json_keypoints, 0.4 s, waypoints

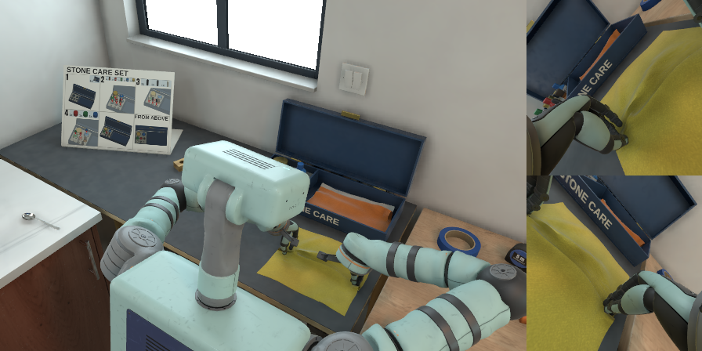R 474 -126 14, -5 0 -100, 100 0 -5, 0, tips 12 38 105, 19 42 106, 3 39 106. L 477 76 15, -5 0 -100, -100 0 5, 7, tips 13 -26 104, 18 -52 105, 3 -39 105. Base. Camera -280 -297 849, 70 42 -57, 54 -84 3
{"right": {"points": [480.2, -125.3, 134.1, 463.8, -125.5, 14.8, 483.7, -125.5, 13.7], "thumb": [12.0, 37.5, 105.1], "index": [18.6, 42.3, 105.6], "middle": [3.3, 38.8, 105.5]}, "left": {"points": [483.6, 75.7, 134.4, 463.4, 76.0, 15.4, 490.7, 75.9, 13.9], "thumb": [12.8, -25.6, 104.4], "index": [17.8, -51.6, 105.1], "middle": [3.5, -39.5, 105.5]}, "base": [0.0, 0.0, 0.000]}

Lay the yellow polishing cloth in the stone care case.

{"right": {"points": [480.0, -125.0, 133.4, 463.5, -125.2, 14.1, 483.5, -125.2, 13.1], "thumb": [19.1, 78.1, 79.5], "index": [13.5, 14.6, 88.6], "middle": [5.0, 24.4, 96.2]}, "left": {"points": [483.6, 75.8, 134.6, 467.1, 76.1, 15.3, 487.0, 76.0, 14.2], "thumb": [17.9, -64.0, 83.5], "index": [16.6, -26.6, 92.9], "middle": [4.5, -28.0, 97.2]}, "base": [0.0, -0.1, 0.000]}
